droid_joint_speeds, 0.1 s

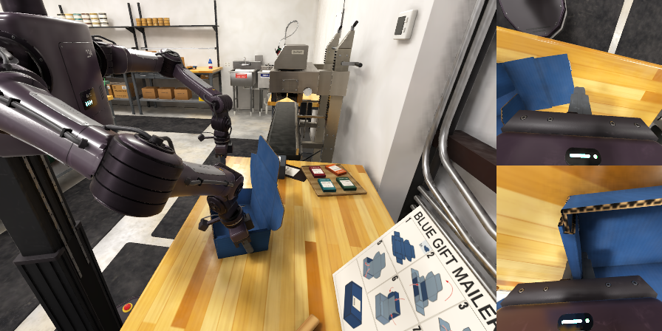R joints 67 31 -108 86 -44 -33 134, 502 -118 25, 34 1 -94, -5 100 0, 9. L joints 81 53 -112 91 -62 -7 116, 458 307 90, 0 2 -100, 20 98 2, 0. Torso joints 925. Base. Camera 414 -658 596, 14 88 -46, 99 -16 0

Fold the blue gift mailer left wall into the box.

[0.00, 0.00, 0.00, 0.00, 0.00, 0.00, 0.00, 1.00, -0.50, -0.30, 0.10, -0.49, 0.29, -0.09, 0.76, 1.00, 0.001, 0.000, 0.000, 0.00]
